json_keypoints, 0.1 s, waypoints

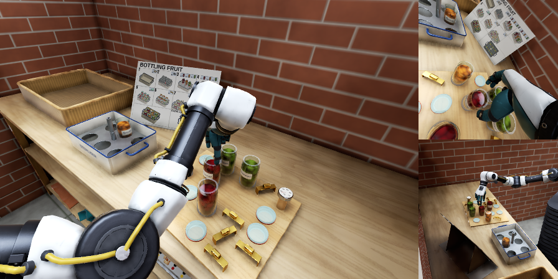R 508 -576 145, 0 0 -100, 95 30 0, 67, tips 15 6 124, 24 88 125, 7 88 125, -10 40 66, -22 39 59. Base. Camera 15 -603 525, 82 7 -56, 11 -99 4
{"arm": {"points": [507.5, -576.1, 265.0, 466.1, -589.0, 144.9, 549.3, -562.9, 145.1], "thumb": [15.0, 5.6, 124.4], "index": [23.6, 87.8, 125.2], "middle": [6.5, 87.9, 125.2], "ring": [-9.6, 40.1, 65.9], "little": [-21.6, 39.0, 59.4]}, "base": [0.0, 0.0, 0.000]}

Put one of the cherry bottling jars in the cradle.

{"arm": {"points": [507.2, -575.5, 255.9, 472.0, -586.5, 135.6, 544.2, -564.0, 136.2], "thumb": [15.0, 16.6, 124.4], "index": [23.6, 82.8, 125.2], "middle": [6.6, 82.9, 125.2], "ring": [-9.7, 40.2, 63.9], "little": [-20.6, 38.9, 58.4]}}
